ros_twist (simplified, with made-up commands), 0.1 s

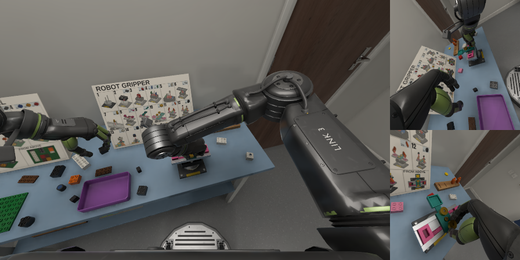R 375 17 952, 2 -2 -100, 69 -73 3, 16, tips 14 32 124, 23 64 125, 6 62 124, -10 43 56, -22 42 51. L 338 306 1038, 1 0 -100, -64 77 0, 31, tips 15 -24 124, 24 -70 126, 6 -70 125, -10 -40 66, -21 -39 59. Base. Head 0 49. Camera 99 2 1402, 66 0 -75, 0 -100 0

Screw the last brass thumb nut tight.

right_twist: {linear: {x: 0.009, y: 0.003, z: 0.002}, angular: {x: 0.02, y: 0.08, z: 2.04}}
right_gripper: {position: 0.017}
right_thumb: {thumb_x: -0.007, thumb_y: -0.031, thumb_z: 0.001}
right_index: {index_x: -0.001, index_y: 0.024, index_z: 0.002}
right_middle: {middle_x: 0.000, middle_y: 0.031, middle_z: 0.002}
right_ring: {ring_x: 0.000, ring_y: 0.000, ring_z: 0.000}
right_little: {little_x: 0.000, little_y: 0.000, little_z: 0.000}
left_twist: {linear: {x: 0.000, y: 0.000, z: 0.000}, angular: {x: 0.00, y: 0.00, z: 0.00}}
left_gripper: {position: 0.031}
left_thumb: {thumb_x: 0.000, thumb_y: 0.000, thumb_z: 0.000}
left_index: {index_x: 0.000, index_y: 0.000, index_z: 0.000}
left_middle: {middle_x: 0.000, middle_y: 0.000, middle_z: 0.000}
left_ring: {ring_x: 0.000, ring_y: 0.000, ring_z: 0.000}
left_little: {little_x: 0.000, little_y: 0.000, little_z: 0.000}
cmd_vel: {linear: {x: 0.000, y: 0.000}, angular: {z: 0.00}}
head: {pan: 0.00, tilt: 0.00}
